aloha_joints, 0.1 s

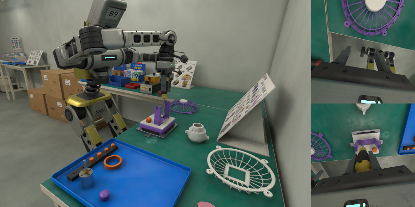R joints 106 16 -96 74 105 -93 50, 502 -51 206, 1 0 -100, 13 -99 0, 33. L joints 81 68 -82 124 -93 92 55, 357 265 98, 1 0 -100, -1 -100 0, 70. Torso joints 322. Base. Camera 819 -695 375, -47 82 -33, 86 50 3
[1.418, 1.190, -1.432, 2.168, -1.624, 1.598, 0.965, 0.64, 1.846, 0.278, -1.668, 1.290, 1.827, -1.617, 0.877, 0.30, 0.322, 0.000, 0.000, 0.000]

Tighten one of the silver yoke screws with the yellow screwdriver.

[1.419, 1.189, -1.431, 2.167, -1.623, 1.600, 0.964, 0.64, 1.855, 0.275, -1.693, 1.286, 1.848, -1.603, 1.219, 0.00, 0.322, 0.000, 0.000, 0.000]
